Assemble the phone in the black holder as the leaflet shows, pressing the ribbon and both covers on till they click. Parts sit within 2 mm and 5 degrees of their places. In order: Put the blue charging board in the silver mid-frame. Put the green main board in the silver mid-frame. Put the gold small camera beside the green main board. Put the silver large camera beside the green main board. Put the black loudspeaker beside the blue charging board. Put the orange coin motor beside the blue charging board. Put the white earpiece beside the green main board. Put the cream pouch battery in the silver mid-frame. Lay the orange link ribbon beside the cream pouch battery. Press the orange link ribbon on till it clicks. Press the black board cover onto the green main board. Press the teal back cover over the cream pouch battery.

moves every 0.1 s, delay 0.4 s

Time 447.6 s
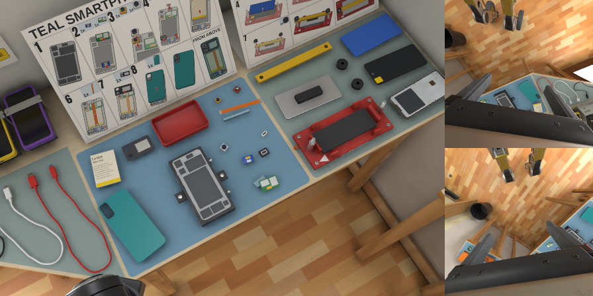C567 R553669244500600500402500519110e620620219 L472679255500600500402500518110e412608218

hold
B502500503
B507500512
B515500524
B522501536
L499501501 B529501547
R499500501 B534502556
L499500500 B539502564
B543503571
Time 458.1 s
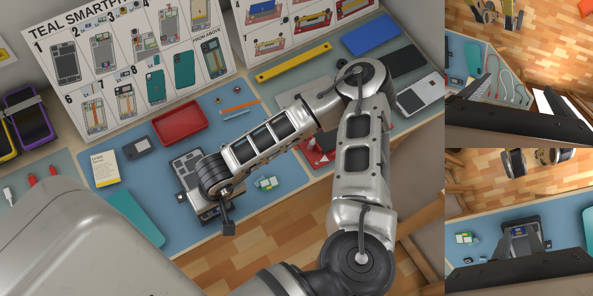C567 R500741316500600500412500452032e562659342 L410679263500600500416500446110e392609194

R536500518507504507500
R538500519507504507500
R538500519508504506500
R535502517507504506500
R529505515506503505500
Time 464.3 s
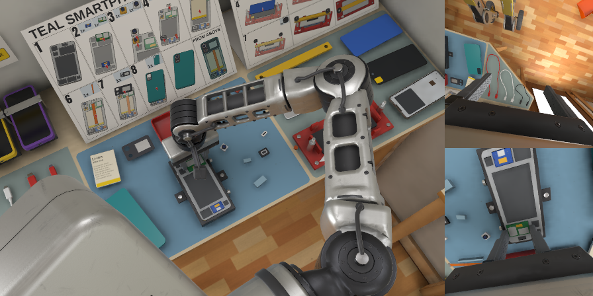C567 R486742344500600500412500452043e553659343 L410679263500600500416500446110e392608194

hold
R500499500
R500494500
R501489504
R503487511500498500500
R507491522500496500475
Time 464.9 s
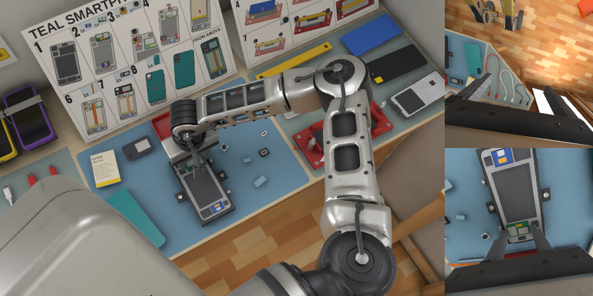C567 R486742344500600500412500452049e553659343 L410679263500600500416500446110e392608194

R511496535500494500500
R514499544500492500500
R515500548500491500500
R516501549500491500500
R516500550500491500500
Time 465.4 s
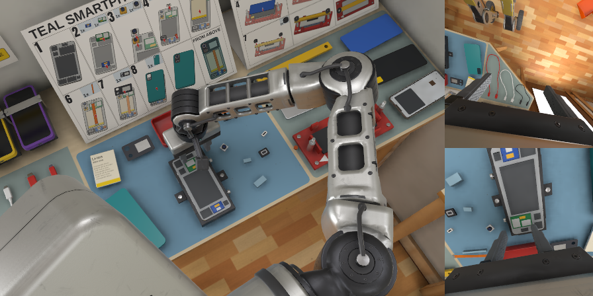C567 R488738350500600500414500448025e556657343 L410679263500600500416500446110e392608194

R514502547501492500500
R512505540501493500500
R509507529501494500500
R505508516
R502506507
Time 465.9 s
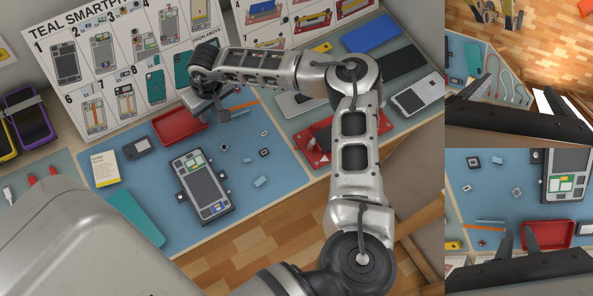C567 R496738373500600499423500437024e556658343 L410679263500600500416500446110e392608194

hold
R500501501500500500500
R500500500
hold
R500503500500502500500
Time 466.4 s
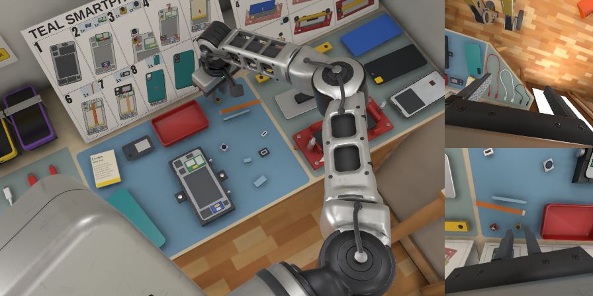C567 R500741387500600500428500431024e552661343 L410679263500600500416500446110e392608194

R500509500500507500500
R500512500500509500500
R501512501500506500500
R500510500500503500500
R500507500
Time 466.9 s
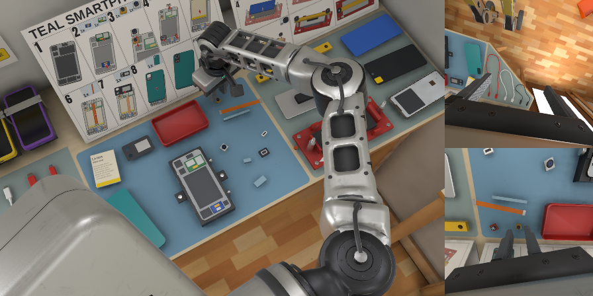C567 R500741387500600500427500431024e551661343 L410679263500600500416500446110e392608194

R500503500
R500501500
hold
R500500500500500500485
hold
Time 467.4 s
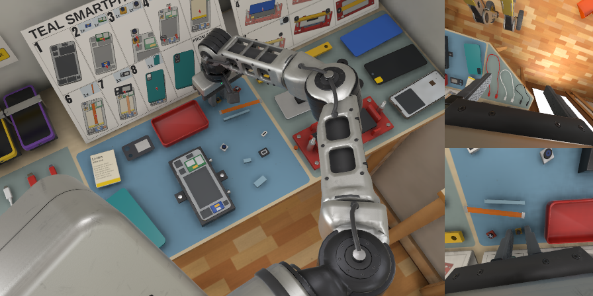C567 R500747387500600500421500439024e550664343 L410679263500600500416500446110e392608194

hold
hold
hold
R500501500500500500497
R500501500500500500497
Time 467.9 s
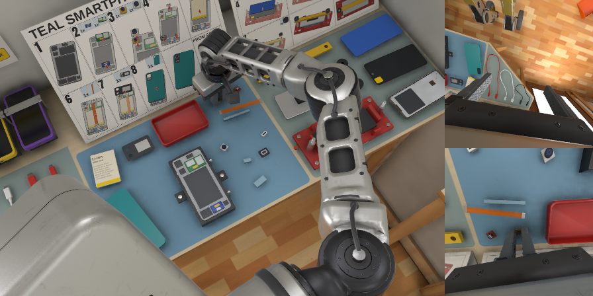C567 R500747387500600500421500439012e550664343 L410679263500600500416500446110e392608194

R500501500500500500497
R500501500500500500505
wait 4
R500495500
R500489500
R500481500
R498478497
R495481488500501499500
R491487478500502499500e506487501
R487494467500503500500
R484498459499504500500
